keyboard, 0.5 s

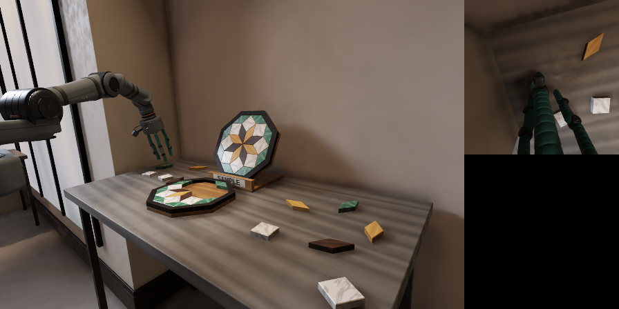R -352 251 1249, 18 96 20, 96 -13 -26, 56. Base. Camera 317, -1 21 98, 100 6 0

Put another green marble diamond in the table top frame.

> a7 f10 w19 i1 q3 l2
